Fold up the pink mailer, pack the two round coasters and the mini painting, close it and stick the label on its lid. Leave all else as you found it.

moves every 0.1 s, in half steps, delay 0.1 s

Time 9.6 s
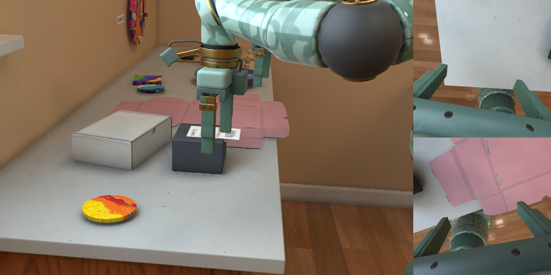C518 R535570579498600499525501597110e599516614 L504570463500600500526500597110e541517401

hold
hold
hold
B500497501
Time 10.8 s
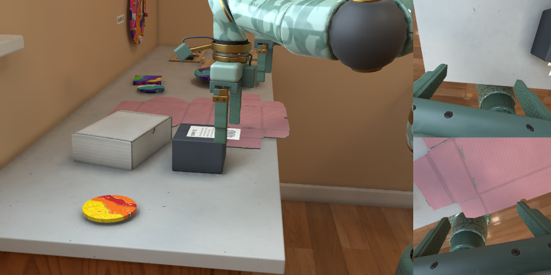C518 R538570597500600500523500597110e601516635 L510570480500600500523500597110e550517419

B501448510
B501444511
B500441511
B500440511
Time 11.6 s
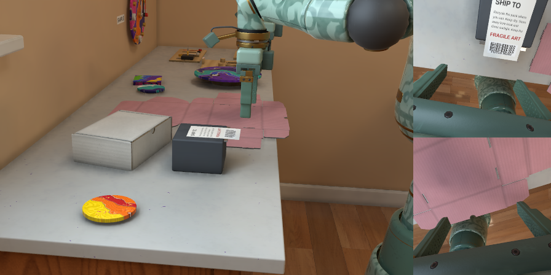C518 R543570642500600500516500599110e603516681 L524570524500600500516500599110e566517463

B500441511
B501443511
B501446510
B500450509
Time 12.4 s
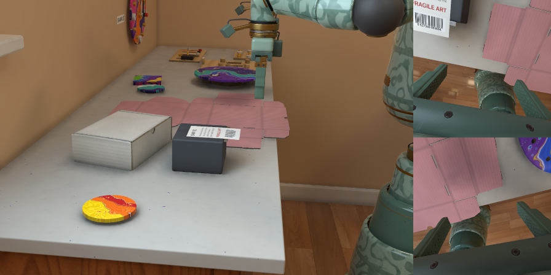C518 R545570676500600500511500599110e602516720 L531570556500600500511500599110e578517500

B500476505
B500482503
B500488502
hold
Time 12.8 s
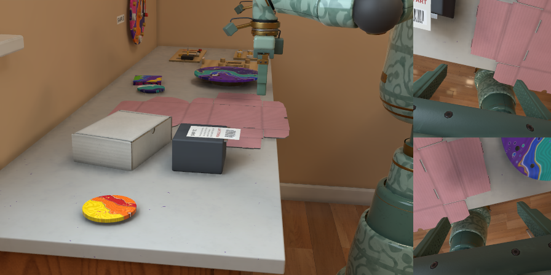C518 R545570683500600500510500599110e602516728 L533570563500600500510500600110e580517508

hold
hold
R501498499 L501498499
R501498501
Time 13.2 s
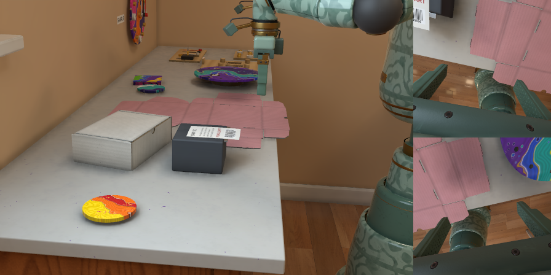C518 R545570682500600500510500599110e602516728 L533570563500600500510500600110e580517508

Re499504501 Le499504499
Re496508504 Le496508496
Re496510504 L500498500e494510495
R500496500e495510506 L500496500e493510496
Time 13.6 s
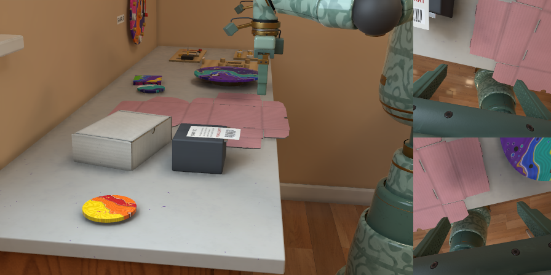C518 R545570683500600500510500599110e601518729 L533570563500600500510500600110e579518507

Re495512506 Le494512495
Re495516506 Le493514496
Re492516506 Le491514495
Re492516506 L500498500e491516495
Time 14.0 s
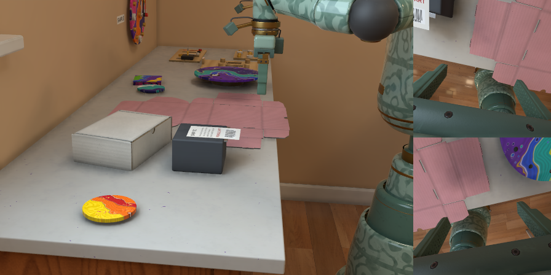C518 R545570683500600500510500599110e600521730 L533570563500600500510500600110e577521506

R500498500e492516506 Le491518495
R500496500e492514506 Le490516496
Re492516506 Le490516496
R501498499e492516506 Le490514496
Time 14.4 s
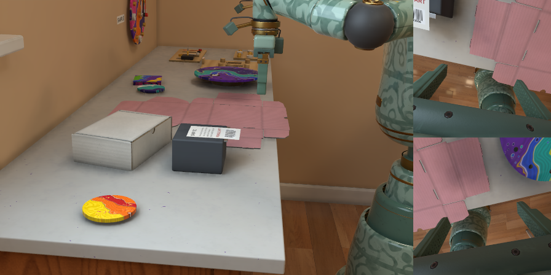C518 R545570683500600500510500599110e598524731 L533570563500600500510500600110e575525505

Re492516506 Le490516496
Re492518506 Le490516496
Re492518506 Le490516496
Re490516505 Le490516496
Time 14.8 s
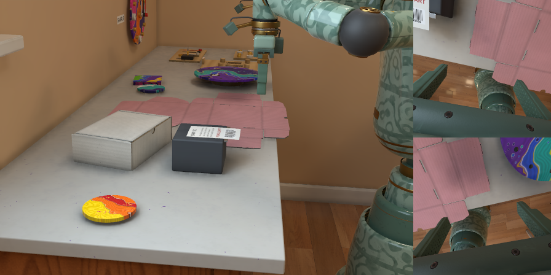C518 R545570683500600500510500599110e596528732 L533570563500600500510500600110e573528504

Re490516505 L500500500e489516498
R501500499e490518505 Le489518498
Re492516503 Le491516498
Re495512503 L501500501e493510499
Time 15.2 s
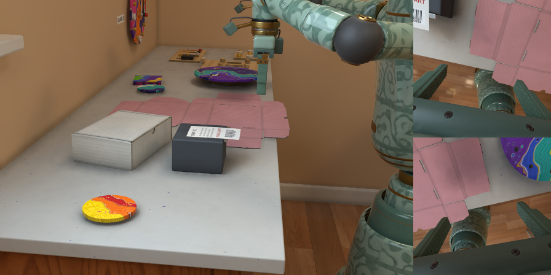C518 R545570683500600500510500599110e594532733 L533570563500600500510500600110e571532504

Re496506502 Le496506499
R500502500
R500502500e499504501 Le499504499
hold
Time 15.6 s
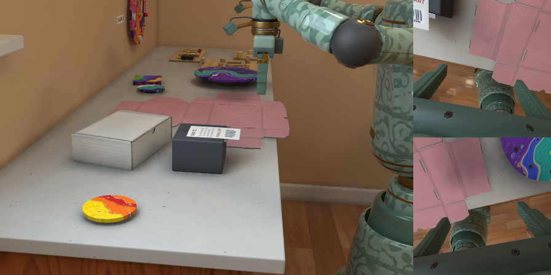C518 R545570683500600500510500599110e594532734 L533570563500600500510500600110e570533504

hold
hold
hold
R479518466500500500497 L522518530500500506480
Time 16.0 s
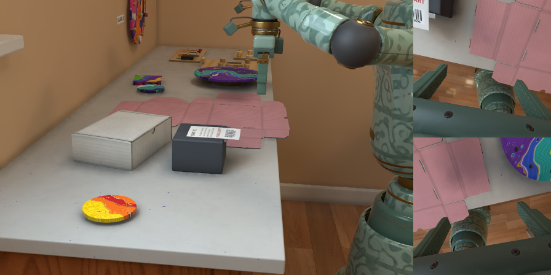C518 R545570683500600500510500599110e594533734 L533570563500600500510500600110e570533504

R456536435500500500494 L543534560501500511460
R450546421 L551540572502500513500
R450546421499498501500 L553540573502500513473
R450544421 L554540575502500513500
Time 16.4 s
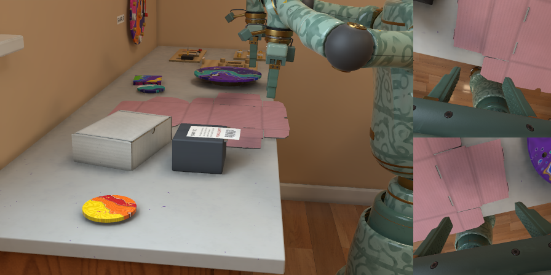C518 R533580666500600500509500600104e581537722 L544579579490600500510501600050e567536508

R450544421499498501495e449534425 L554538575502500513480e469518547
R450544421e454536422 L553538573502498513500
R450544421499500501497e460534419 L554540572502498513480
R450544421e465532413 L551540566502500513500
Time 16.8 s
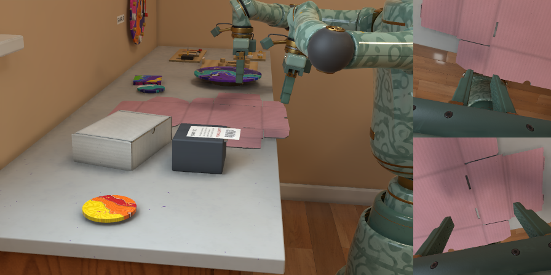C518 R523588651501600500509500600096e571543705 L555587593482598501508501600010e559538520

R453544424 L545542561502500513490
R468546442 L539546550502500513500
R485548463 L532550539502502513500
R491548474 L524552527502502515500
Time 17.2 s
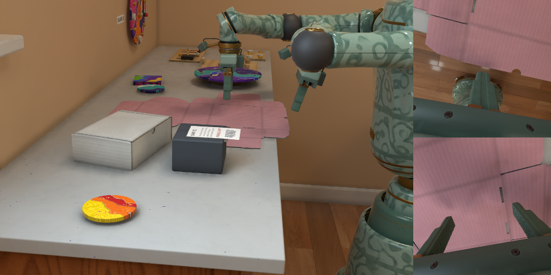C518 R516598639500600500509500600096e567549691 L563597603472596502509500600000e555542534

R493544475 L516552515502500515500
R496536483 L509534505e498532514
R500524494
R501516501 L501500501
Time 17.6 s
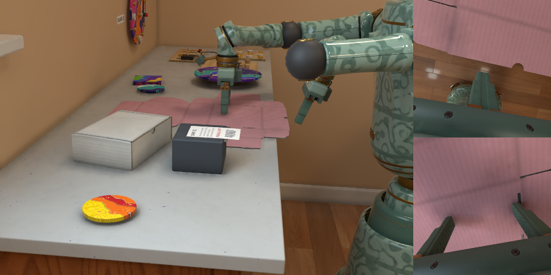C518 R515606635500600499509501600096e566554687 L565604605466594503508500600000e554548538

R501512501
hold
hold
hold
hold
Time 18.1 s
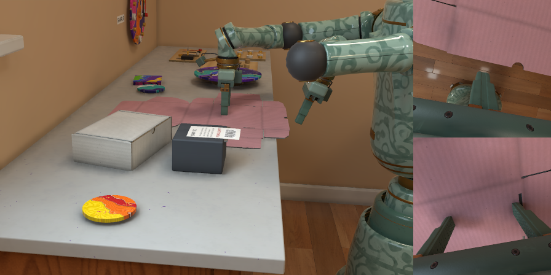C518 R515606635499600500509500600096e566554687 L565604605466594503509500600000e554548538

R500516503 L479534500501500514500
R500518503 L460562500500502527500
L462546501500502521500
L472510502501500511500
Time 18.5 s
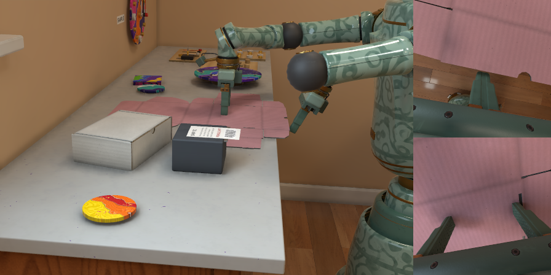C518 R515606635499600500509500600096e566554687 L560612606455589504509500600000e555556538

L486482501
L494464500
L493452502
L487446502e497462497
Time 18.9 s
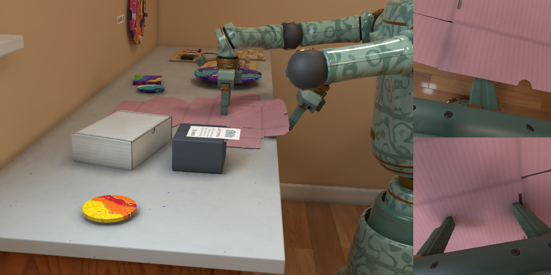C518 R515606635499600500509500600096e566554687 L558606606453588504509500600000e554550537

L479444503
L470448503
L463454502500500497500
L458458503499500492500
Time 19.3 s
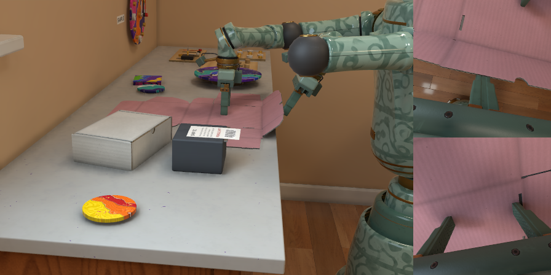C518 R515606635499600500510500600096e566554687 L553596606454589504509500600000e554544535

L451470504499500486500
L442482505499500480500
L438496504499500477500e501518496
L437504505497500479500e499524504
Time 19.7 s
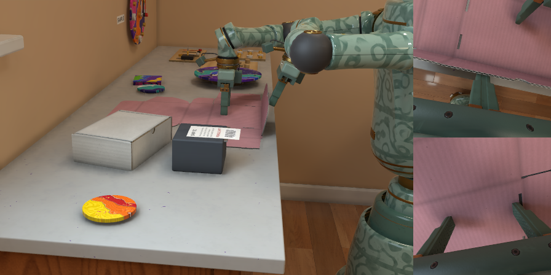C518 R515606635499600500510500600096e566554687 L541592607469595503509500600000e555544533

L438514504498500487500
L442520505
L458530503
L475534502
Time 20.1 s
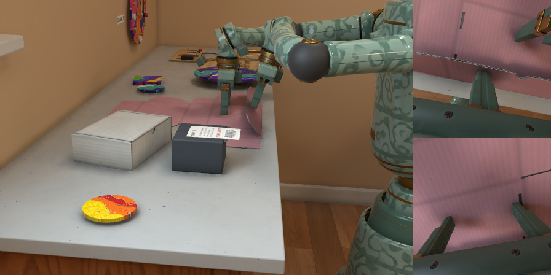C518 R515606635499600500510500600096e566554687 L531595608473596502509501600000e554549535

L486536501
R501520501500498497500 L489544501
L490548499
L493548499
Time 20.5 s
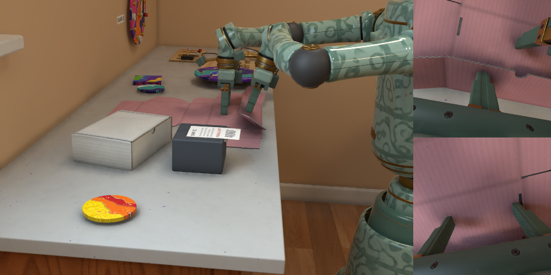C518 R515606635499600500509500600096e566554686 L529598608469595503509500600000e555551535

L496546499
L496544499
L499542499
L501536499
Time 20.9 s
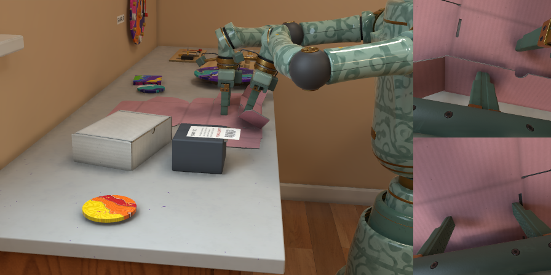C518 R515606635499600500509500600096e566554686 L528600609469595503509500600000e555553535

L508514499
L517486499
L525472498
L534466498
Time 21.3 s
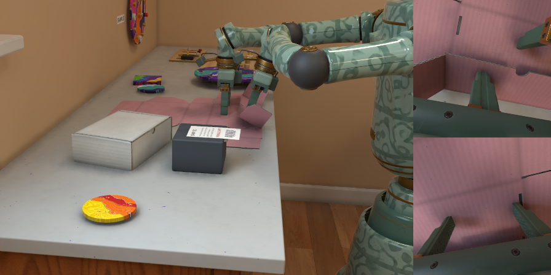C518 R515606635499600500509500600096e566554687 L531597608471596502509500600000e555550535

L545470497
L551476497
L556488497e501484493
L556498497
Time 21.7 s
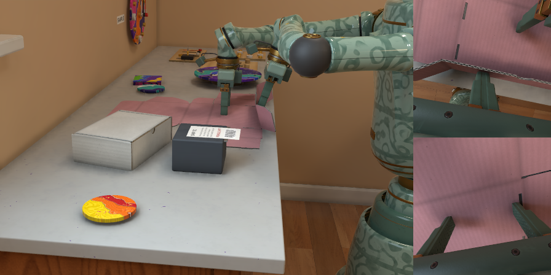C518 R515606635499600500509500600096e566554687 L542592607471596502509500600000e555544534

L537502498
hold
hold
hold
hold
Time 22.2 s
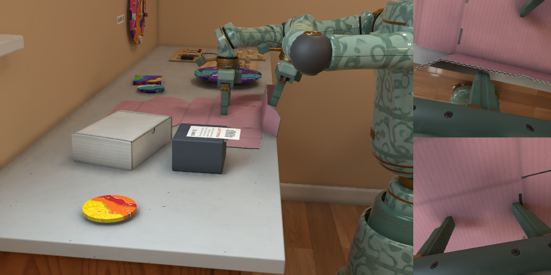C518 R515606635499600500509500600096e566554687 L546592607472596502509501600000e555543533

hold
L499502501
L497502503
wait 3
L500516473500500484500
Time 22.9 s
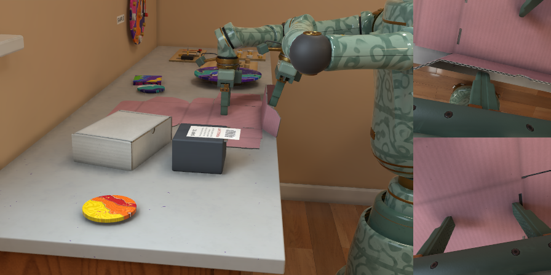C518 R515606635499600500509500600096e566554687 L546592607472596502509501600000e555543534

L501530448499500467500
L499536435499500462500
L499534438498500463500
L499532432499500477500
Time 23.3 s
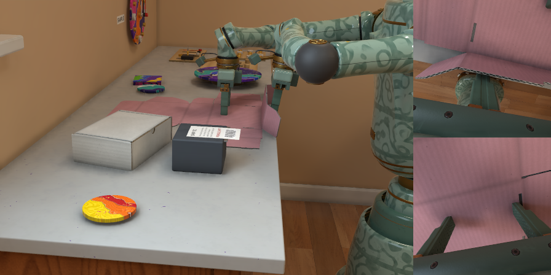C518 R515606635499600500509500600096e566554687 L546599595497600501509499600000e559548523

L494528425499500492500e533526441
L484518430
L472510444
L453506466
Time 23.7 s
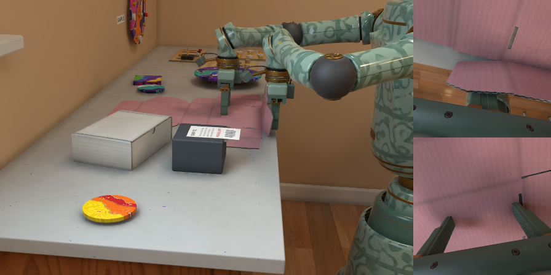C518 R515606635499600500509500600096e566554687 L544603582500600501509499600000e565552511

L437504490
L430502518
L433500540
L449500561
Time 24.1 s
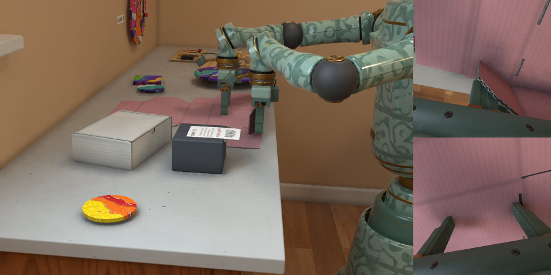C518 R515606635499600500509500600096e566554687 L529603583501600501509499600000e561553518

L469500574
L490500574e476504564
L508500566e483504552
L523500552e489500536
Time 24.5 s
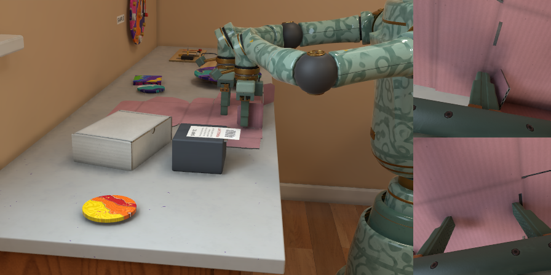C518 R515606635500600500509500600096e566554687 L527603598501600501509499600000e556553532

L528500538e494498522
L527500524e496500510
L519502514500500500500
L510502506
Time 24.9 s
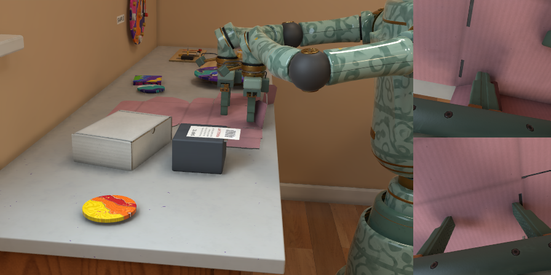C518 R515606635499600500509500600096e566554687 L532603604500600501509499600000e555553535

L499500499
L478500483
L460502464
L463502446
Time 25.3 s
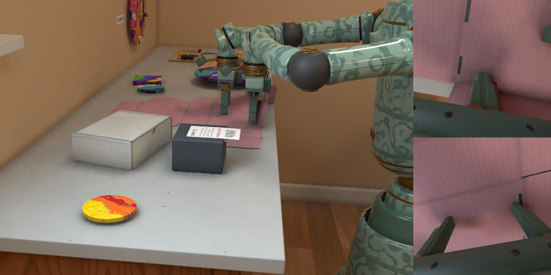C518 R515606635499600500509500600096e566554687 L530603602500600501509499600000e556553533

L470500434
L459492426
L440486423
L425486431
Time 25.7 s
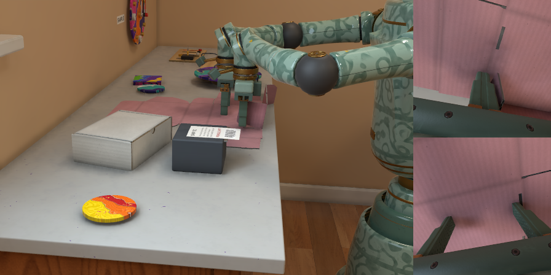C518 R515606635499600500509500600096e566554687 L521602587500600501509499600000e558552524

L414492443
L407500458
L402508469
L407520479
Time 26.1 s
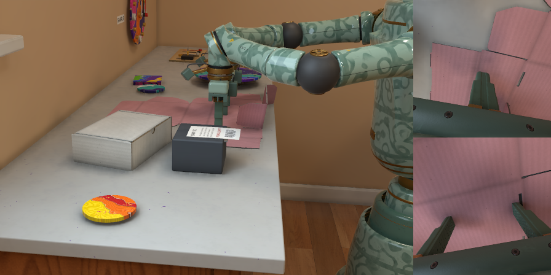C518 R515606635499600500509500600096e566554687 L503601576501600501509499600000e556552530

L420526488
L452526497499500501500
L482522503
L496514504
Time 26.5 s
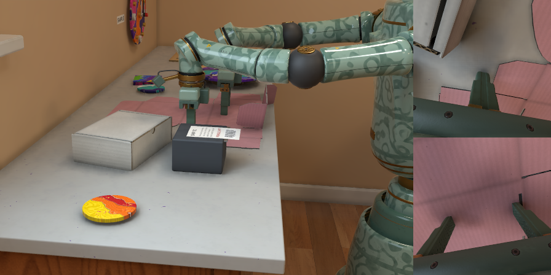C518 R515606635500600500509500600096e566554687 L489606574501600501509499600000e554553542

hold
hold
L496504507
L497504513
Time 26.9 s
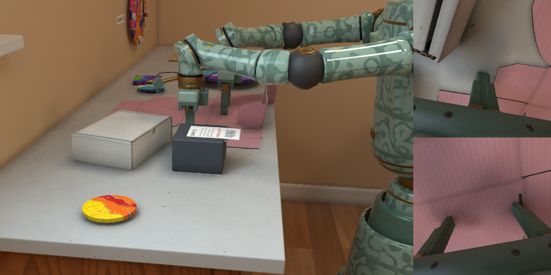C518 R515606635499600500509500600096e566554687 L489606574500600501509499600000e554553542

L495502517
L497500519
L499492513
L500480506
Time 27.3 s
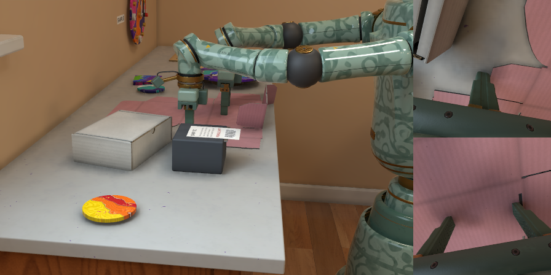C518 R515606635500600500509500600096e566554687 L489606577500600500509500600000e553552544

L501472508
L499468513
L500464521
L500462530
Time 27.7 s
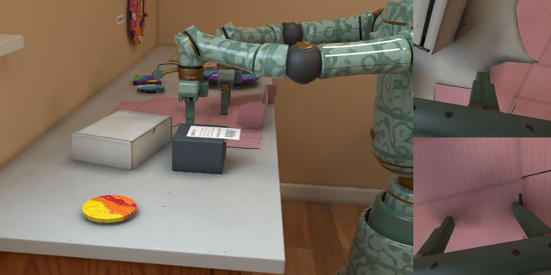C518 R515606635499600500509500600096e566554687 L489599578500600500509500600000e553549545

L500466540
L501472547
L500486554
L502502558
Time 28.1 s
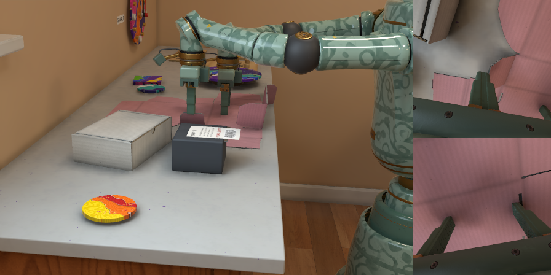C518 R515606635499600500509500600096e566554687 L490591585500600500509500600000e552544551

L503518564
L503532564
L500528554
L501520547
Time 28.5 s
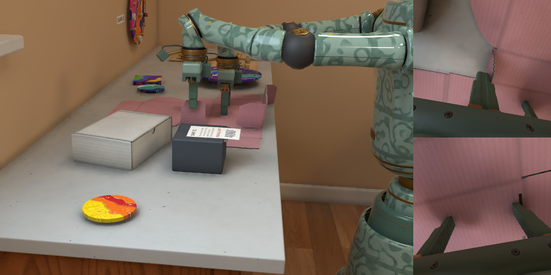C518 R515606635500600500509500600096e566554687 L491594597500600500509500600000e553545561

L501526541
L501530535
L500532524
L501532517
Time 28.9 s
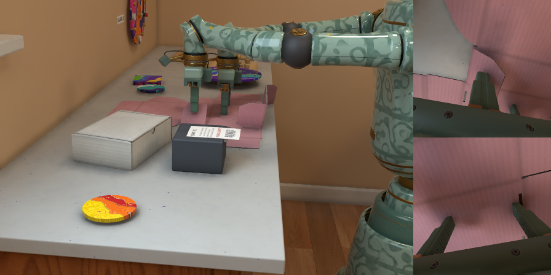C518 R515606635499600500509500600096e566554687 L492599605500600500509500600000e554547569

L499522507
L499506501
L497488495
L496474489
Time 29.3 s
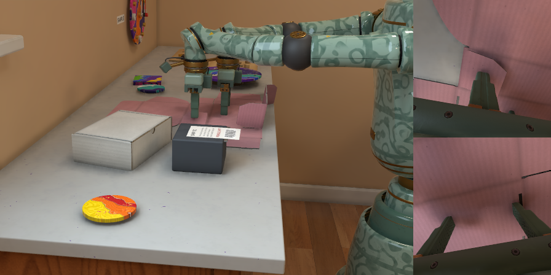C518 R515606635499600500509500600096e566554687 L492602606500600500509499600000e554548570

L497470479
L497470470
L495474463
L495480458
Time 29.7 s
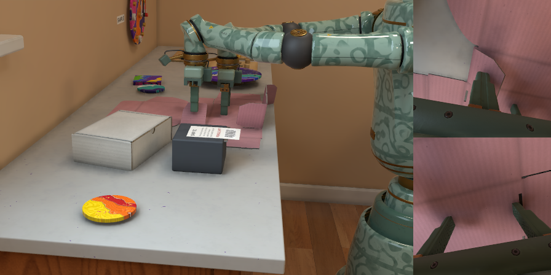C518 R515606635499600500509500600096e566554687 L491595601500600501509499600000e553546563

L496484454
L496488454
L497494470
hold
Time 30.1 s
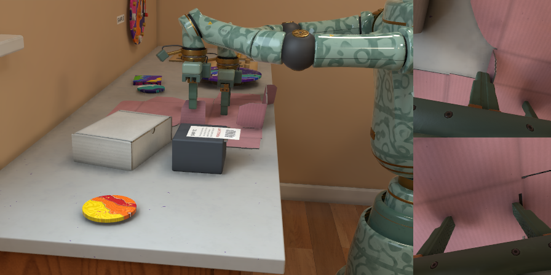C518 R515606635499600500509500600096e566554687 L490592592500600501509499600000e552545555

hold
L497502500
hold
hold
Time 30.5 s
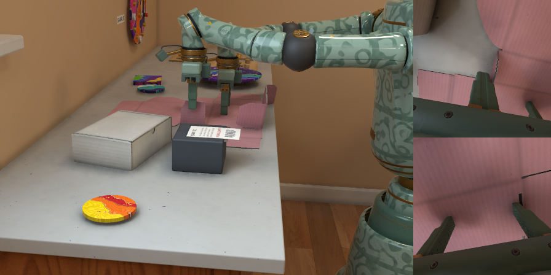C518 R515606635499600500509500600096e566554687 L490592591500600501509499600000e552545555

R506482505500498500464 L522504493
R515446510500498500460 L547508486
R528418520500500500460 L558508482
R546414527499500499460 L559506491500500500512
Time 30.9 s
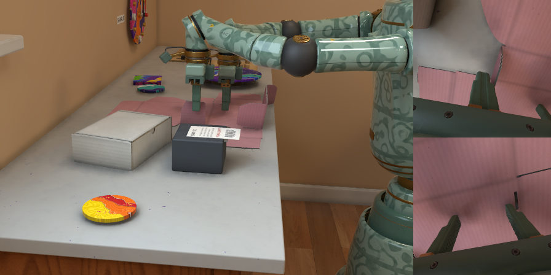C518 R517599636499600500509500600050e567548692 L496593589500600500509500600000e553549543

R555422535499500499460 L551508503
R562432536500500500480 L542510513499500499525
R575446527 L534508522
R588462519 L529504531500500500523
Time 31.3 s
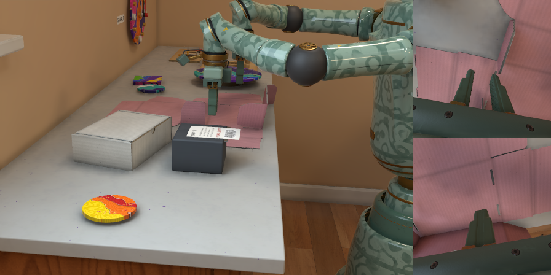C518 R529583643498600499509501600000e571538705 L506594590499600500509500600035e554550537

R594482508e523480544 L525502541
R595496501e519490536 L520504547501500499522
R576518498e513506525 L516504551
R554538497e507522514 L514506550500500500508
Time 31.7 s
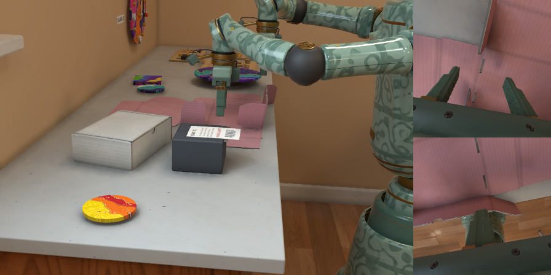C518 R548580645498600499509501600000e575536713 L511595599500600500509500600080e553550542

R527560497e500542506 L514516544
R507570495e499552499 L514530539500500500508
R500548497 L512538535
R500516497 L512536529
